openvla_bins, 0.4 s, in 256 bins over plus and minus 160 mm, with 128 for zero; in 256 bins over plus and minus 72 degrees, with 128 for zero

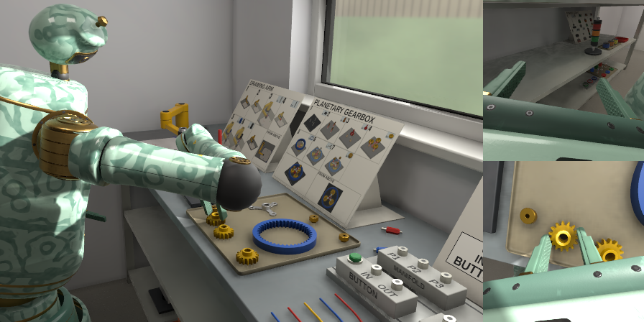R -67 131 1171, 19 83 53, 78 19 -59, 41. L -487 224 1480, 95 17 -28, -33 51 -80, 110. Base. Camera 1276, 1 -95 -30

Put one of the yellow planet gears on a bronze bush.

128 126 128 128 128 128 0 128 128 128 128 128 128 255 128 128 128
